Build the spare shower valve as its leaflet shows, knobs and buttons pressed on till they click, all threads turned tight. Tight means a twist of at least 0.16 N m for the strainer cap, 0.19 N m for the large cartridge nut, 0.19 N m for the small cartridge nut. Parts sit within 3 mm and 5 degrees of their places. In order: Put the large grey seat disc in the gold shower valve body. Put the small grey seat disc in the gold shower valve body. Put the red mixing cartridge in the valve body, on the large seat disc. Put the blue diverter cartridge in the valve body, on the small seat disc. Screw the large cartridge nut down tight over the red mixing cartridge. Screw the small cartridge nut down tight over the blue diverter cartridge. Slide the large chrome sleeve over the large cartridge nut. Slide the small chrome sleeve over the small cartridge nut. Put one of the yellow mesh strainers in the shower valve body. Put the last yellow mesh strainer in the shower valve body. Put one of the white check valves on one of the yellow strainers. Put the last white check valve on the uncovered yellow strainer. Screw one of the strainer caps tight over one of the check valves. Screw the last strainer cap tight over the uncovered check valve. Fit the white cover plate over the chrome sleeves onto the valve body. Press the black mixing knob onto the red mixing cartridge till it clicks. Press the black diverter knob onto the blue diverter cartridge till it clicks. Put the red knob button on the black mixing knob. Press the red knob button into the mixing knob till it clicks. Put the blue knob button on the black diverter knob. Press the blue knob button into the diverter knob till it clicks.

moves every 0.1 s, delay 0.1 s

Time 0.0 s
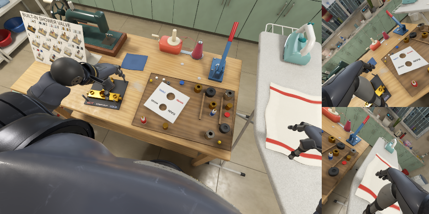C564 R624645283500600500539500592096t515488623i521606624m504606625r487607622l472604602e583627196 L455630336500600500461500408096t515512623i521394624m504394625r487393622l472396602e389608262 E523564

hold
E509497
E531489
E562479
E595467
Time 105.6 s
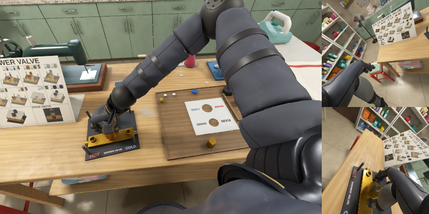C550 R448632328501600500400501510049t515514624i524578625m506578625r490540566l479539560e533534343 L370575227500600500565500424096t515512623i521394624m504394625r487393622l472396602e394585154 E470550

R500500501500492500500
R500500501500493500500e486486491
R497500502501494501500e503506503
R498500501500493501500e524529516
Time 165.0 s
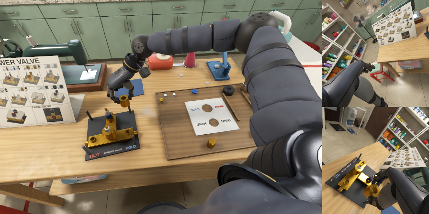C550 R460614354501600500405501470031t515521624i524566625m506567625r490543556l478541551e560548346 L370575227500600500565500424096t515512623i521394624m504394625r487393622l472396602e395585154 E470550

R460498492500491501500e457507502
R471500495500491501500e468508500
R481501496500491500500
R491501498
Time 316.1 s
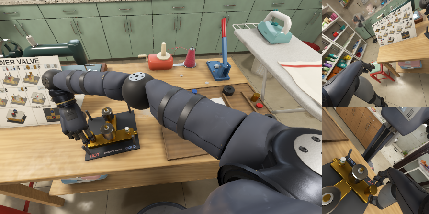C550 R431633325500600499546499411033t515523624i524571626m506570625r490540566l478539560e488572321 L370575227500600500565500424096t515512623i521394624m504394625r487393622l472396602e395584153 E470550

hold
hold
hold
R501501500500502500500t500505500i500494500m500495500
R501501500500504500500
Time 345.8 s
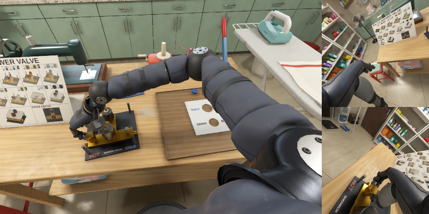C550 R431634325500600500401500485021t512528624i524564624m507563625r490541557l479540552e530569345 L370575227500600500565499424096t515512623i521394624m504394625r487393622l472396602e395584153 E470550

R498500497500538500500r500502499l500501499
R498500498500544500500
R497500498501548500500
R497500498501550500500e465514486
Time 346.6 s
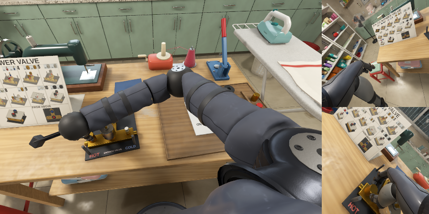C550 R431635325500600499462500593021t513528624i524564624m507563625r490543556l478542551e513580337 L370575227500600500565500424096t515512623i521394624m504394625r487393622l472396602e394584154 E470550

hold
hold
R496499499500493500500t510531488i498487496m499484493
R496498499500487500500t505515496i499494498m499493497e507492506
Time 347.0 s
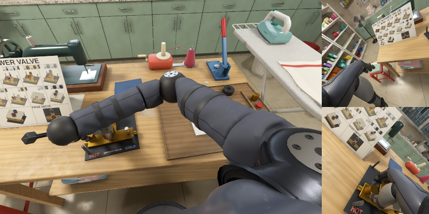C550 R431635325500600500476500597021t513528624i524565624m507563625r490543556l478542551e510581335 L370575227500600500565500424096t515512623i521394624m504394625r487393622l472396602e394584153 E470550

R496498499500480500500t499500500i500501500m500501500e512490509
R496499499500474500500t498498500i500501500m501502500e518491511
R497499499500469500500t499498500i500503500m501503500e522491512
R499499500500466500500t500498499i500504500m500503499
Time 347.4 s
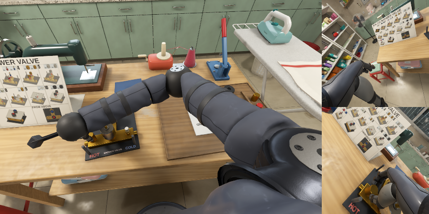C550 R430634325500600500450500587026t512525624i524566625m506566625r490543556l478542551e515578339 L370575227500600500565500424096t515512623i521394624m504394625r487393622l472396602e395584153 E470550

R500500500500465501500t501498499i500502500
R501500501500467501500i500499500m500502500e522490509
R501500502500480500500t500499500i500499500 L500500501
R501499501500493500500t500499500m500501500r500499502l500499501
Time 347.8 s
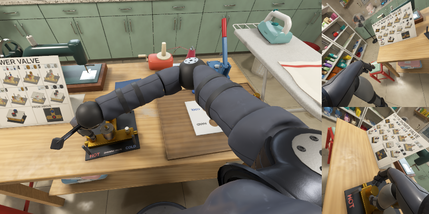C550 R430634324500600500414500552031t513522623i524568625m507569624r490543556l478542551e525574343 L370575227500600500565500424096t515512623i521394624m504394625r487393622l472396602e395584153 E470550

R500500500i500501500m500501500r500498502l500499502
Rt501501501i500502501r500499504l500499503 L500500499
Rt502503501i500498501m500497501r500498509l501498508
R500501500500502500500t502504501m500496501
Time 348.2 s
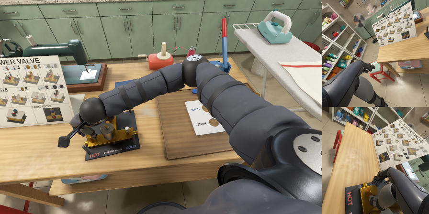C550 R430634325500600500411500546033t513522623i524568625m507570625r490542557l478541552e527573344 L370575227500600500565500424096t515512623i521394624m504394625r487393622l472396602e395584154 E470550

R500501500500504500500t502505500i500495500m500495500
R500501500500504500500t501500500i500494500m500494500
R500500500500503500500i500494500m500494500
R500500500500504500500i500496500m499500500
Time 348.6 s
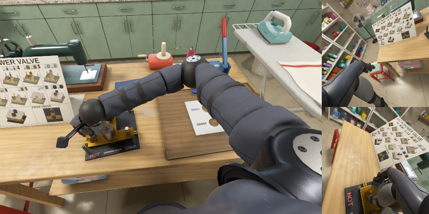C550 R430634325500600500413500550026t514524625i524564626m507565626r490540566l479539559e526574344 L370575227500600500565500424096t515512623i521394624m504394625r487393622l472396602e395584154 E470550

R500501499500507500500t502516497i499494498m499494497r500500499l500500499
R501501499500516500500t503530491i498489495m499488494r500500497l501500497
R501500500500525500500t503530490i498488495m500487494
R500500500500531500500t503527491r500500497l501501497e477507490
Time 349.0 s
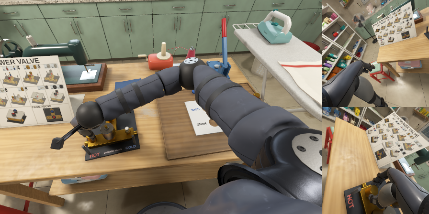C550 R430635324500600500421500561022t514526624i524562625m506564625r490540565l479539558e524576342 L370575227500600500565500424096t515512623i521394624m504394625r487393622l472396602e395584154 E470550

R499500500500536500500t504528490i497487495m499485493r500500497l501501497
R500500500501538500500t504532488i497485494m499483492r500500497
R500500500501537499500t505535485i497484493m499482491r500500497l500500498e470509483
R500500500500533499500r500500497l500500498
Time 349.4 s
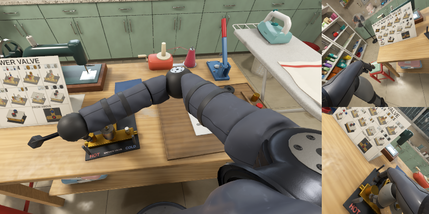C550 R430635325499600500461500592021t514527624i524562625m506564625r490540561l480540555e513580337 L370575227500600500565500424096t515512623i521394624m504394625r487393622l472396602e395584153 E470550

R500500500500528500500t506534486i497484494l500500498
R500500500500526500500m499481491r500501498l500501498e480503486
R500500500500525500500e480493489
R500500500500525499500e480492489
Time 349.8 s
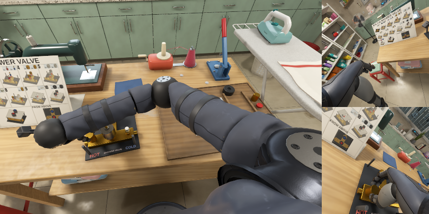C550 R430635325500600500505500600021t514527624i525561625m507564625r490540558l479540552e503583331 L370575227500600500565500424096t515512623i521394624m504394625r487393622l472396602e395584154 E470550

R500500499500525499500r499501499l500501499e481493488
R500499499500525500500e483495488
R500499499500524500500e484492489
R500499499500515500500t509533486r500502499
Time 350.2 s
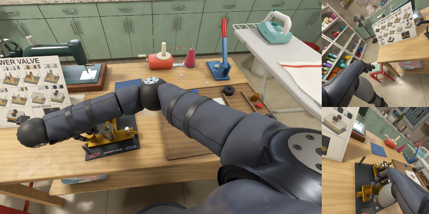C550 R430635325500600500542500591021t511528624i525561625m507565625r490541557l478541551e496580326 L370575227500600500565500424096t515512623i521394624m504394625r487393622l472396602e395584153 E470550

hold
R501499499499501500500
Rt512533487m498479490
Rt510526491i497488495m498484493
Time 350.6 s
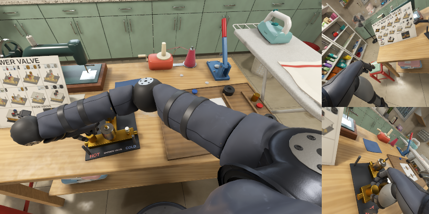C550 R430635325500600500554499584020t510528623i525561625m508566626r490543556l478541551e493578324 L370575227500600500565499424096t515512623i521394624m504394625r487393622l472396602e395584153 E470550

Rt503509498i499496499m499494498
Rt499499500i500501500m500501500
Rt500498500i500502500m500502500
Rt500497500i500503500m500503500
Rt500496500i500503500m500503500
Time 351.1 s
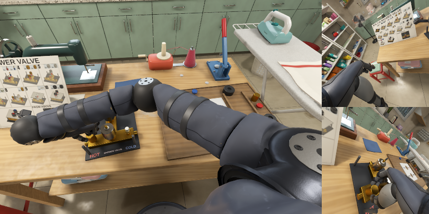C550 R430635325500600500554500584025t510526624i526563625m508568626r490543556l478541551e493578324 L370575227500600500565500424096t515512623i521394624m504394625r487393622l472396602e395584153 E470550

Rt502497500i499507499m499504499r500498504l500500503
Rt504498501i498507500m499501500r500499503l500499503
Rt504500500i499504500r500498506l501498506
Rt503501500r500499504l500499503
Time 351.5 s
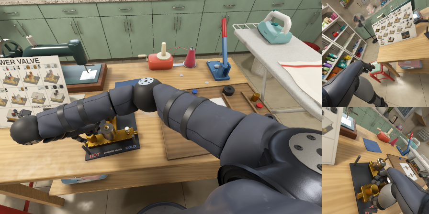C550 R430635325500600500554500584034t512522624i525570625m507572625r490542559l478541553e493578324 L370575227500600500565500424096t515512623i521394624m504394625r487393622l472396602e395584154 E470550

R500500500i500499500r500500504
Rm500500499r500500502l500500502
Rr500500502
Rr500500502
Rr500500502l500500502
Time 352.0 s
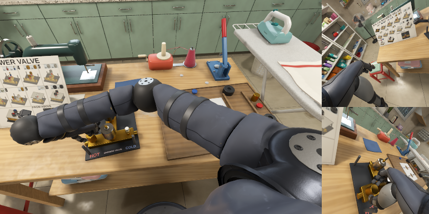C550 R430635325500600500554500584033t514523624i524570625m507571625r490541564l478540558e493578324 L370575227500600500565500424096t515512623i521394624m504394625r487393622l472396602e395584154 E470550

Rr500499501
Rl501500501
hold
hold
hold
R501500501
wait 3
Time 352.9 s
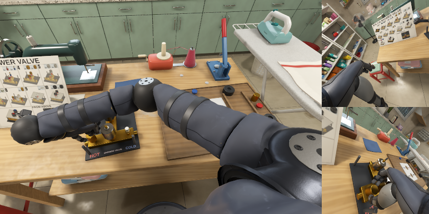C550 R430635325500600500554500584033t514523624i524570625m507571625r490540566l479540559e493578324 L370575227500600500565500424096t515512623i521394624m504394625r487393622l472396602e395584154 E470550

R500488500t501496500i500504500m500504500e499489503
R500478500500499500500e500479506
R501479500500494500500e503480508
R504484500500490500500
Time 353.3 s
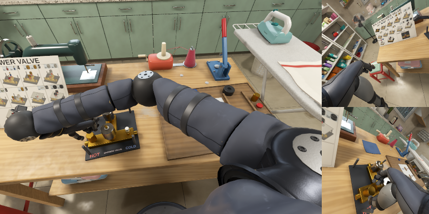C550 R430629325500600500552500585039t515520624i524574625m507574625r490540566l479540559e493574326 L370575227500600500565500424096t515512623i521394624m504394625r487393622l472396602e395584154 E470550

R516478505500492500500e516483517
R531471511e527471525
R544479515500502500500e534466527
R551492516500504500500e539466526
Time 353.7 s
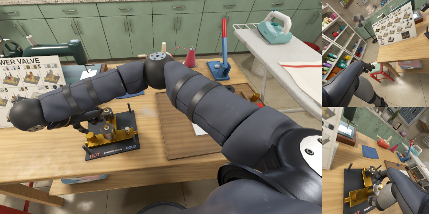C550 R440619328500600501545500590040t515519624i524574625m507575625r490540566l479540559e500565333 L370575227500600500565500424096t515512623i521394624m504394625r487393622l472396602e395584153 E470550

R553499517499505500500e541464521
R554501517499505499500e540464516
R554502517499505499500e541466512
R554503517500505499500e545476511
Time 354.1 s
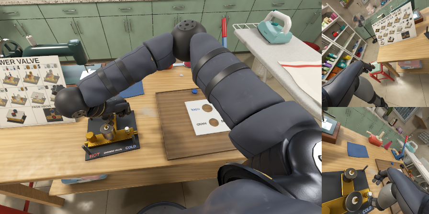C550 R463619335500600500550500586040t515519624i524574625m507575625r490540566l479540559e518550342 L370575227500600500565500424096t515512623i521394624m504394625r487393622l472396602e395584153 E470550

R554504517500505499500e548489510
R553505517499505499500e549499508
R553506517499505500500e552500505
R553506517500505500500
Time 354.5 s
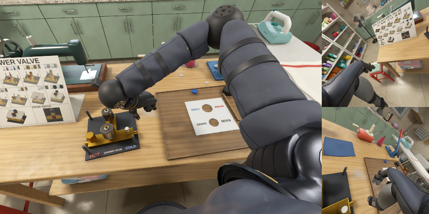C550 R483620342500600500556500583040t515519624i524574625m507575625r490540566l479540559e538544347 L370575227500600500565500424096t515512623i521394624m504394625r487393622l472396602e395584154 E470550

R553505517501505500500
R553505517500505499500
R553505517500505499500
R552505517500504499500
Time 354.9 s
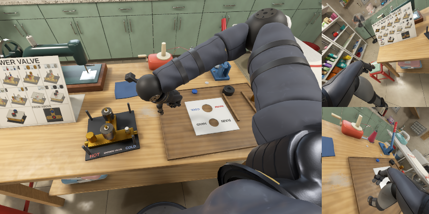C550 R509623350500600500562500578040t515519624i524574625m507575625r490540566l479540559e563545346 L370575227500600500565500424096t515512623i521394624m504394625r487393622l472396602e395584153 E470550

R552505517500501500500
R553505517500497500500
R553505516500492500500
R552505516501487500500
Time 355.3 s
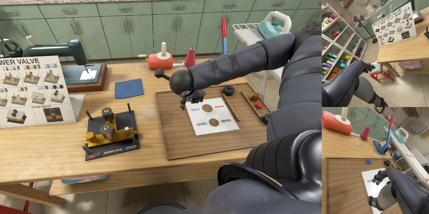C550 R529625357500600499563501578040t515519624i524574625m507575625r490540566l479540559e589549336 L370575227500600500565499424096t515512623i521394624m504394625r487393622l472396602e395584153 E470550

R552505516501484500500e561524445
R553505516500483499500e554524438
R554505517501482499500e544521437
R553505517501481500500e535515438
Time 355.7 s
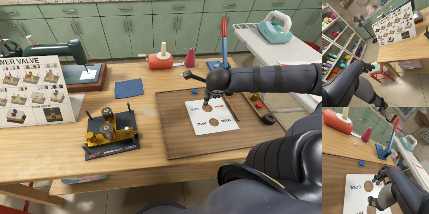C550 R552627364500600499544501590040t515519624i524574625m507575625r490540566l479540559e614558313 L370575227500600500565499424096t515512623i521394624m504394625r487393622l472396602e394584154 E470550

R553506517500481500500e525511445
R553505517500481500500e517509453 L500500500
R553505517501481500500e511506462
R553505517501481500500e507500473
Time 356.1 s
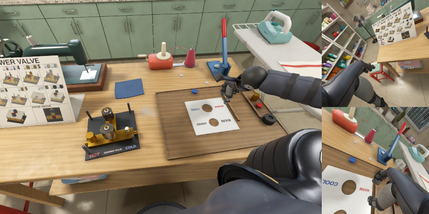C550 R578630372500600499513501599040t515519624i524574625m507575625r490540566l479540559e626563290 L370575227500600500565500424096t515512623i521394624m504394625r487393622l472396602e395584154 E470550

R553505517500481500500e504495485
R553505517500482500500e502495493
R551504517501482500500e500495502
R549504516501482500500e498500509
